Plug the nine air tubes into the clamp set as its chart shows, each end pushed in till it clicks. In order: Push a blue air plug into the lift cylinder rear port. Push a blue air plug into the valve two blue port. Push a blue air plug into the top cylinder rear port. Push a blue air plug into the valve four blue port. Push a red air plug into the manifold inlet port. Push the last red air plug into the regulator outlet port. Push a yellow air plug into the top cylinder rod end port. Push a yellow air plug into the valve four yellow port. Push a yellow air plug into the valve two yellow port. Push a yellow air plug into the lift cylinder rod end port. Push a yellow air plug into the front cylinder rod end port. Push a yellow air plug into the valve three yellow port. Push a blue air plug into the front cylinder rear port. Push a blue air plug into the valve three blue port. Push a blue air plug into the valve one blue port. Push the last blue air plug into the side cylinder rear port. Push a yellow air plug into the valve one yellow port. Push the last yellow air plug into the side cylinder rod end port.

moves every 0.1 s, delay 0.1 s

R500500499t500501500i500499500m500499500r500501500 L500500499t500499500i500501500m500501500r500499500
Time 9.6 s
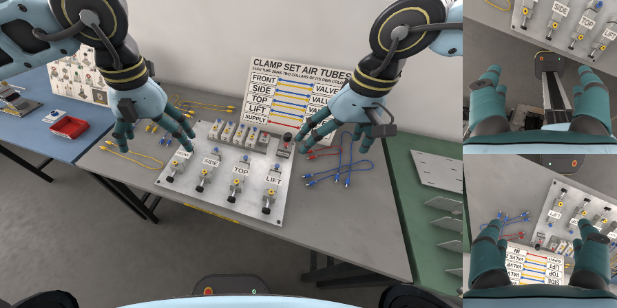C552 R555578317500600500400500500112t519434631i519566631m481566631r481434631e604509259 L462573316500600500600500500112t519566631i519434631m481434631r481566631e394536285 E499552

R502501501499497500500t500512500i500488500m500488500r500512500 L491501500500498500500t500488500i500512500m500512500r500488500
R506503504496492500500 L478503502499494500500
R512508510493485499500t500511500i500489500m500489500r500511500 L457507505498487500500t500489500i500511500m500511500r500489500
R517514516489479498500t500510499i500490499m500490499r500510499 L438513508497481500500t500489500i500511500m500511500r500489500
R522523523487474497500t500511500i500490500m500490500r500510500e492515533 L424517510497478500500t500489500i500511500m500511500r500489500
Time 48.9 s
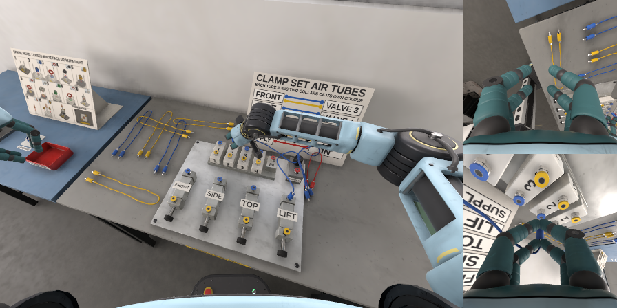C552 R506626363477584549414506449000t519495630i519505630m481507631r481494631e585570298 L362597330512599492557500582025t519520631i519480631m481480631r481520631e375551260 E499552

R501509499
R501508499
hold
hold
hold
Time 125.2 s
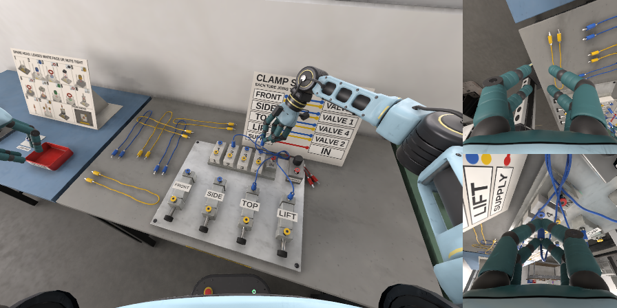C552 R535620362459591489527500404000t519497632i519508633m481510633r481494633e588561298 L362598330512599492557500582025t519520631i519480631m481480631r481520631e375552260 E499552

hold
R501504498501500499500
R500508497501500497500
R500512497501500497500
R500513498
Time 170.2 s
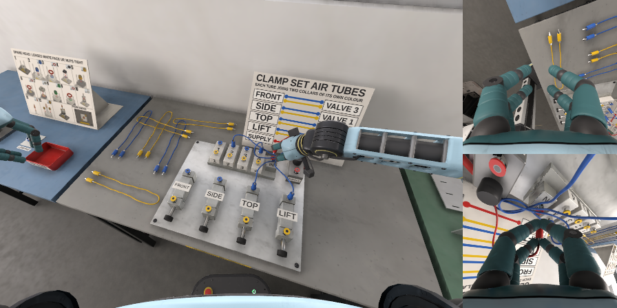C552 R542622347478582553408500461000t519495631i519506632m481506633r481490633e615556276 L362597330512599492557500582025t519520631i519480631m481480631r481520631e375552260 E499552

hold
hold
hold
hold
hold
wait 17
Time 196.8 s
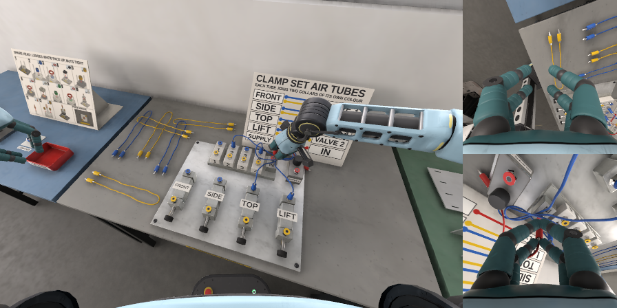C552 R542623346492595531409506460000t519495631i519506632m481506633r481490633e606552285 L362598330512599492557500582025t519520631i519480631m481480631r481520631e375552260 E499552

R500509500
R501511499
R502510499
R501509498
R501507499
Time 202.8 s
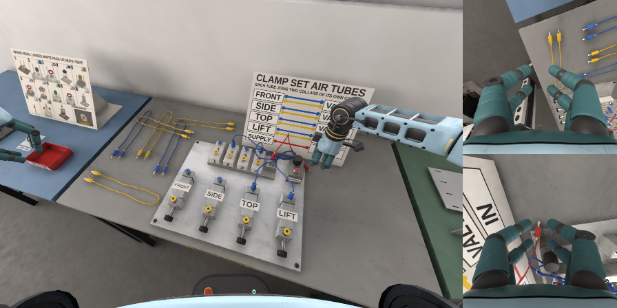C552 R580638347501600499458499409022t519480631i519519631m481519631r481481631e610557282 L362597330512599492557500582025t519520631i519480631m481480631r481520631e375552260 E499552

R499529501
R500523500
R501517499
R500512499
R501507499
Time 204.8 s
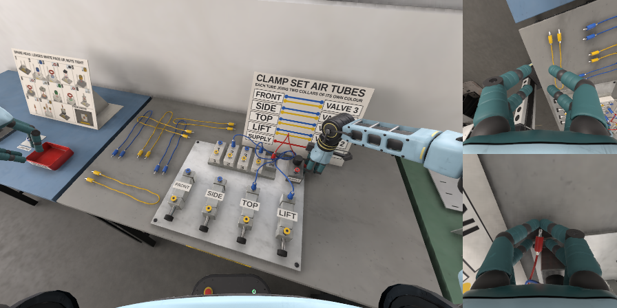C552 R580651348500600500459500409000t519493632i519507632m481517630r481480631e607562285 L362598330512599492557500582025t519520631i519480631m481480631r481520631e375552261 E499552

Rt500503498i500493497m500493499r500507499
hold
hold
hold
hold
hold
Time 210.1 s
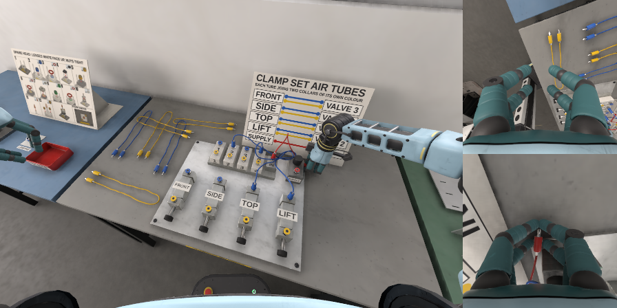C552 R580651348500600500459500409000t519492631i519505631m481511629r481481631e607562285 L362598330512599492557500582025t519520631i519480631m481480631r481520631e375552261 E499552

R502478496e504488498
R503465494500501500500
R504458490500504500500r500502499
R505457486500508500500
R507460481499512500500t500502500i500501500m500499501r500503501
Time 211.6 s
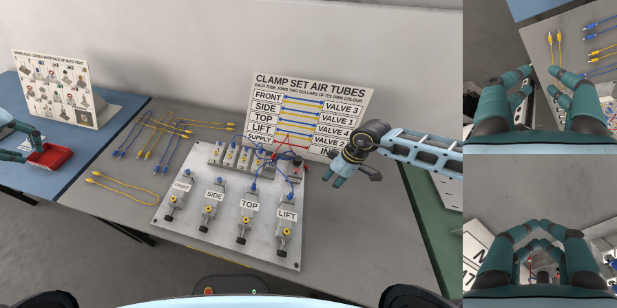C552 R586641327500600499429500429000t519493631i519506631m481506632r481493631e620557265 L362598330512599492557500582025t519520631i519480631m481480631r481520631e375552260 E499552

R501505498t500504499i500494498m500495498r500504498
hold
Rt500503499i500495498m500496498
hold
hold
R499496503t500501499i500497498m500497499r500502499
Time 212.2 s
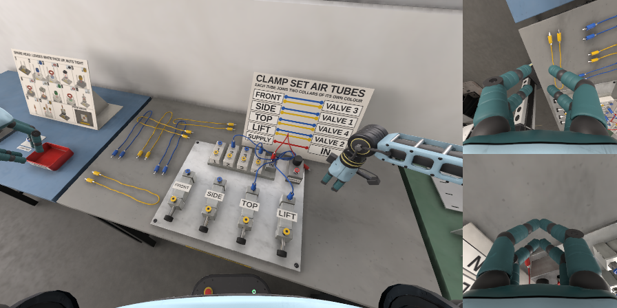C552 R587643327500600499429500429000t519494631i519506632m481505631r481493631e620558265 L362598330512599492557500582025t519520631i519480631m481480631r481520631e375552260 E499552

R497492508501498501500t500494500i500505499m500505500r500495500
R494489519502492502500t500487500i500513500m500513500r500488500
R491489528502485503500t500485500i500516500m500515500r500487500
R488491536503480504500t500489500i500512500e486496526
R486496539503479505500t500495500m500507500
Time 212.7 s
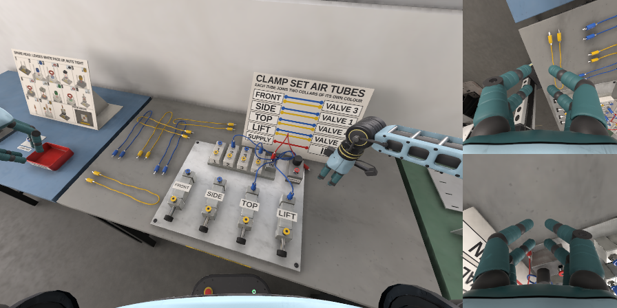C552 R585640333498600501437499422021t519481631i519518631m481517631r481482631e619557268 L362598330512599492557500582025t519520631i519480631m481480631r481520631e375552261 E499552

R486500536504481504500t500499500
R488504531504484504500t500501500m500501500
R491507522503490502500
R493509516
R496507508501498500500
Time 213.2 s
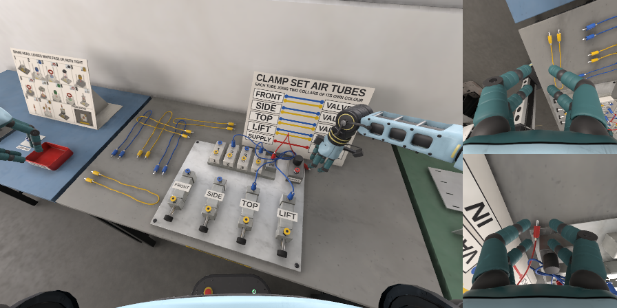C552 R579641348492600503457500410026t519479631i519522631m481521631r481479631e611557280 L362597330512599492557500582025t519520631i519480631m481480631r481520631e375552260 E499552

hold
hold
hold
hold
R499504500500502500500t500503499i500497499m500496499r500503499
R498508501t500506499i500492498m500491498r500508498
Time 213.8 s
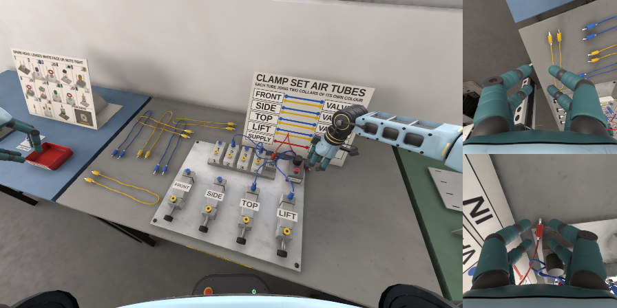C552 R579642349492600504458500409026t519479631i519521631m481521631r481479631e610558281 L362597330512599492557500582025t519520631i519480631m481480631r481520631e375552260 E499552

R498514501500502500500t500502499i500497499m500497499r500502499
R499517500t500504499i500493498m500494498r500506498
R500518499t500497501i500503501m500504501r500497501
R500515499
R501511499t500497501
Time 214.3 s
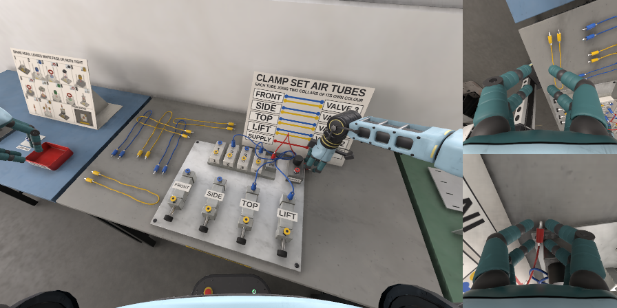C552 R578648349492600504456500410018t519483630i519516630m481516630r481483630e609560282 L362597330512599492557500582025t519520631i519480631m481480631r481520631e375552260 E499552

R501507499i500502501r500498501
hold
hold
hold
Rt500505500i500495500m500495500r500504500
hold
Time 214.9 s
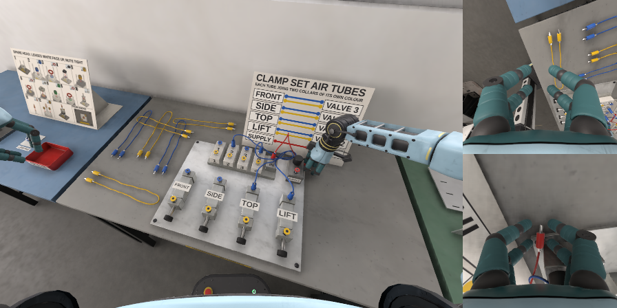C552 R578650349492600504456500410023t519481631i519520631m481519631r481480631e608562283 L362597330512599492557500582025t519520631i519480631m481480631r481520631e375552260 E499552

Rt500505500r500505500
Rt500505500i500495500m500495500r500504500
Rt500505500i500495500m500495500r500504500
Rt500505500r500504500
Rt500505500i500495500m500501500r500499500
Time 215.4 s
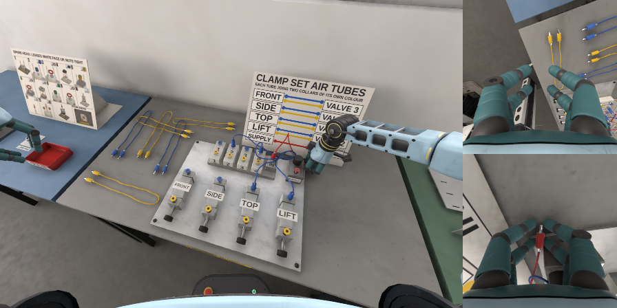C552 R578650349492600504456500410007t519489631i519512631m481513631r481486631e608562283 L362597330512599492557500582025t519520631i519480631m481480631r481520631e375552260 E499552

Rt500505500i500495500r500499500
Rt500505500i500495500
Ri500495500
Rt500503498i500496498m500494498r500506498
Rt500504498i500495497m500492498r500508498
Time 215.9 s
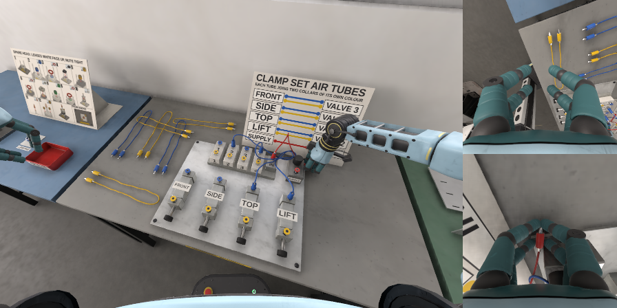C552 R578650349492600504456500410000t519494632i519508632m481514631r481485631e608562283 L362597330512599492557500582025t519520631i519480631m481480631r481520631e375552260 E499552

Ri500495497
Ri500495498
Rt500503499
hold
hold
R500498499
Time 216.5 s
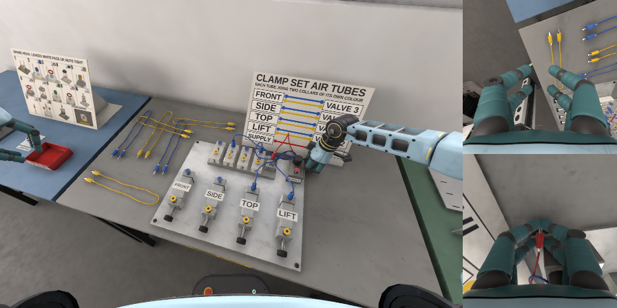C552 R578650349492600504456500410000t519495631i519507631m481513631r481487631e608562283 L362597330512599492557500582025t519520631i519480631m481480631r481520631e375552260 E499552

R500497499
R500494499
R501492499
R501490499t500502499i500496498
R501489499
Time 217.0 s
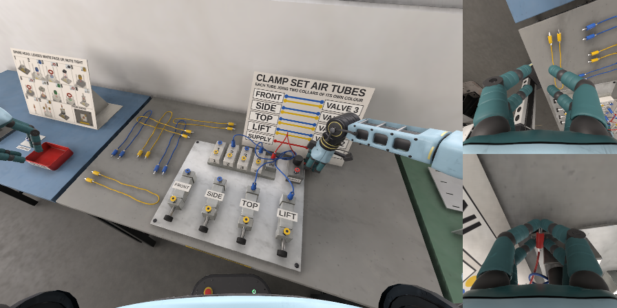C552 R578648349492600504456500410000t519495631i519507631m481513631r481487631e609561283 L362597330512599492557500582025t519520631i519480631m481480631r481520631e375552260 E499552

hold
R500495499
hold
hold
hold
hold
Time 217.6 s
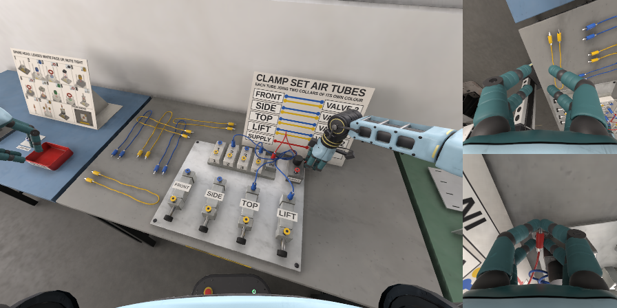C552 R578646349492600504456500410000t519494631i519507631m481513631r481487631e609560282 L362597330512599492557500582025t519520631i519480631m481480631r481520631e375552260 E499552

hold
R501496499
R502490498
R504479496500501500500
R505469493500502500500
R507463488500505499500
R508464483499508498500
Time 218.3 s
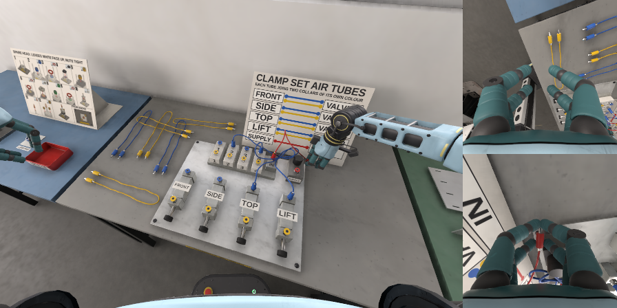C552 R579641348492600504455500411000t519494631i519507631m481513631r481487631e611558280 L362597330512599492557500582025t519520631i519480631m481480631r481520631e375552260 E499552

R510469476498512498500t500502499e514486481 Le501499502
R511476470497514497500
R512489466497515497500i500497498
R513502464497515497500
R512515467497514497500
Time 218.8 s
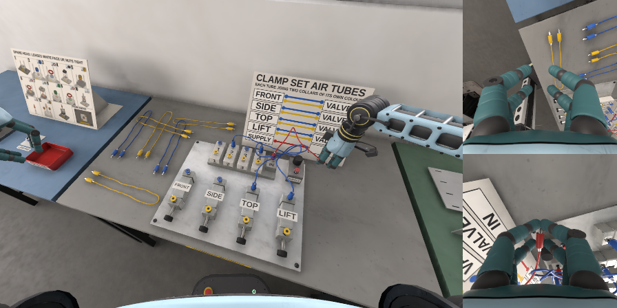C552 R582629339497600504442501419000t519494631i519507631m481513631r481487631e617553271 L362597330512599492557500582025t519520631i519480631m481480631r481520631e375552260 E499552

R510524471497513498500
R508528478498509498500
R506527485
R504521491
R503516495
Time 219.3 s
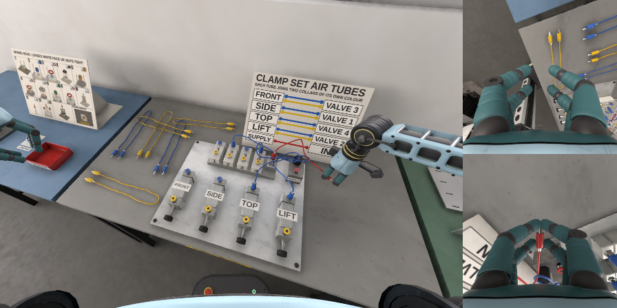C552 R586639328500600501429501429000t519495631i519508630m481513631r481487631e620556265 L362597330512599492557500582025t519520631i519480631m481480631r481520631e375551260 E499552

hold
hold
R500501499
R500500499
hold
hold
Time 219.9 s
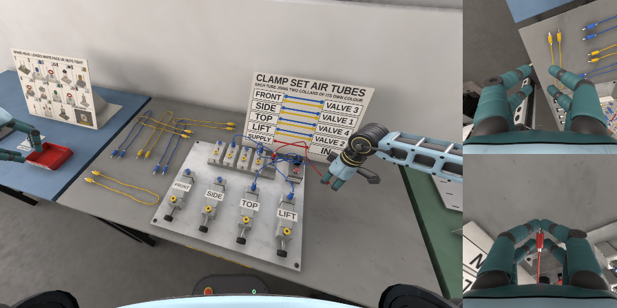C552 R587642327500600501429501429000t519495631i519508630m481513631r481487631e620557265 L362597330512599492557500582025t519520631i519480631m481480631r481520631e375551260 E499552

hold
R502504498501501501500
R503508496502501503500i500496499
R504514494503502504500
R504517493504502505500
R504518493504502504500
R504516493504502504500
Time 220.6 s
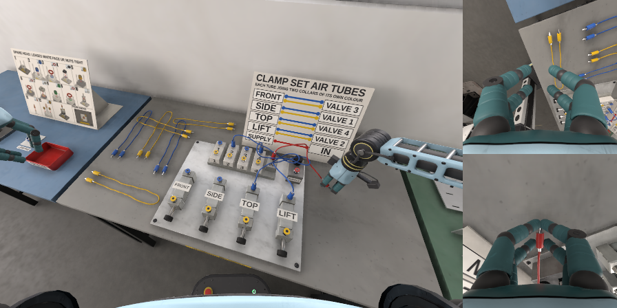C552 R587646326497600503428500431000t519495631i519508631m481513631r481487631e621558263 L362597330512599492557500582025t519520631i519480631m481480631r481520631e375551260 E499552

R503511495
R502507496502501502500t500501499
Rt500497499i500501499m500497498r500503498
Rt500490500i500508500m500503499r500497499
R501500499t500485501i500514501m500507500r500494500
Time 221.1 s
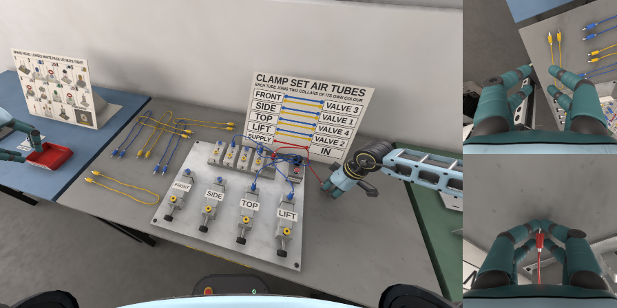C552 R588651324493599507427500432000t519493630i519508630m481513631r481486631e622559260 L362597330512599492557500582025t519520631i519480631m481480631r481520631e375551261 E499552

Rm500507500r500493500
hold
Rt500498500i500503500r500498500
Rm500501500
R500499499t500501500i500499500
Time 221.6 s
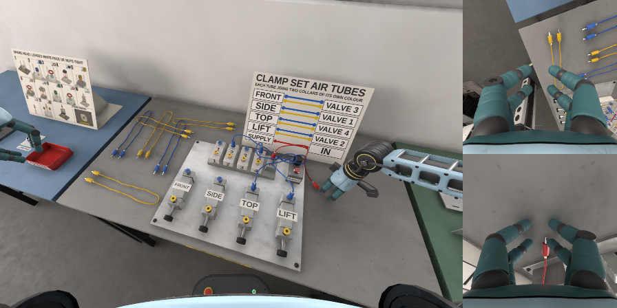C552 R588651324493599507427500432025t519479631i519521631m481520631r481480631e622559260 L362597330512599492557500582025t519520631i519480631m481480631r481520631e375551261 E499552

R500495499498500498500
R499491500495500496500
R498485502491500492500
R496482504487500488500e485493533
R494479505484500485500
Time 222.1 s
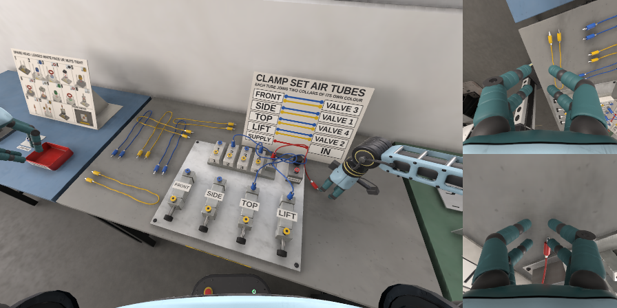C552 R588648325498600501427499432024t519480631i519520631m481520631r481480631e620558265 L362597330512599492557500582025t519520631i519480631m481480631r481520631e375552261 E499552

R493478506483500483500
R493480506483500483500
R494482506483500483500
R495486504485500485500
R496490503488500488500
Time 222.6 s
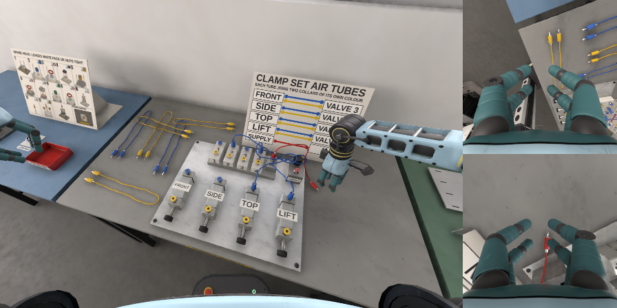C552 R586640327520595477426500432024t519480631i519520631m481520631r481480631e610555281 L362597330512599492557500582025t519520631i519480631m481480631r481520631e375552260 E499552

R497495501492500492500
hold
hold
hold
hold
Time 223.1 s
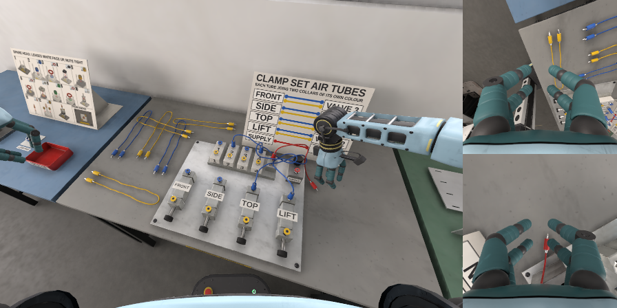C552 R585638327529590468426500432024t519480631i519520631m481520631r481480631e606555285 L362597330512599492557500582025t519520631i519480631m481480631r481520631e375551260 E499552

hold
R501499499
hold
hold
hold
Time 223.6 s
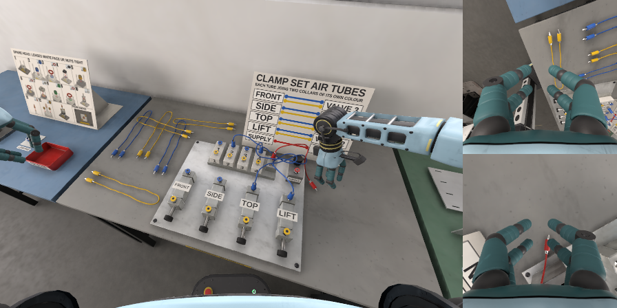C552 R585638327529590468426500432024t519480631i519520631m481520631r481480631e606555286 L362597330512599492557500582025t519520631i519480631m481480631r481520631e375551260 E499552

R501500499
hold
hold
hold
hold
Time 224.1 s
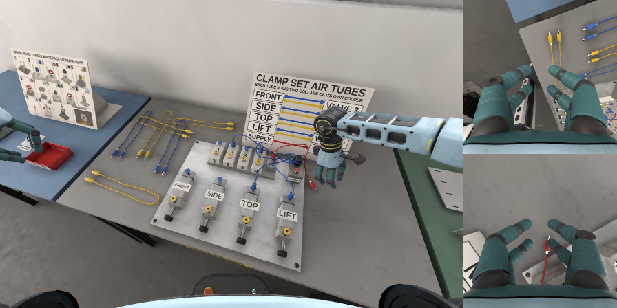C552 R585638327529590468426500432024t519480631i519520631m481520631r481480631e606555286 L362597330512599492557500582025t519520631i519480631m481480631r481520631e375551260 E499552

hold
hold
hold
hold
hold
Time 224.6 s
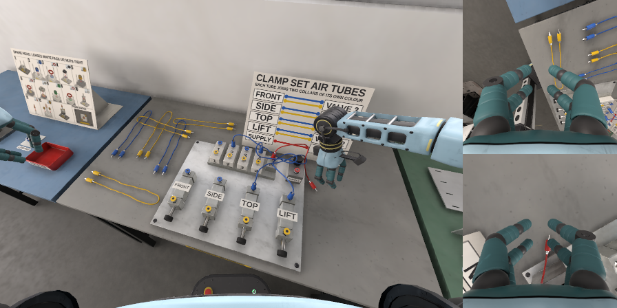C552 R585638327529590468426500432024t519480631i519520631m481520631r481480631e606555286 L362597330512599492557500582025t519520631i519480631m481480631r481520631e375551260 E499552

hold
hold
hold
hold
hold
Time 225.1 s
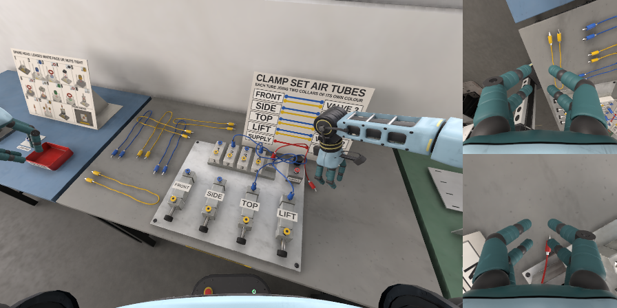C552 R585638327529590468426500432024t519480631i519520631m481520631r481480631e606555286 L362597330512599492557500582025t519520631i519480631m481480631r481520631e375551260 E499552

hold
R499501501497497503500t500501500i500499500m500499500r500501500
R498502504493495505500i500498500
R496503508488492508500t500505498i500493498m500494498r500506498
R495504510486491509500t500501500i500499500m500499500r500500501
